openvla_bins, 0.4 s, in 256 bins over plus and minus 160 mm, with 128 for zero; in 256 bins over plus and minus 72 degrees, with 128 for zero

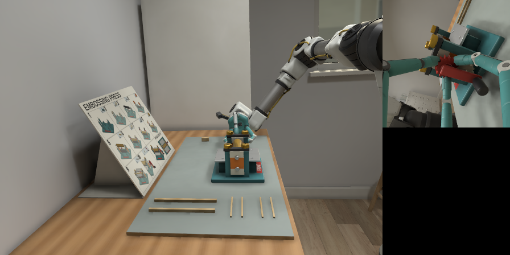R 155 37 1101, -16 34 -93, 20 93 30, 25, tips 0 -18 198, 16 9 199, -17 11 199. Base. Camera 379, -6 -97 -23

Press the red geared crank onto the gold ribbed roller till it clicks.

127 130 119 128 128 128 33 128 128 128 128 128 128 128 128 128 128 128 128
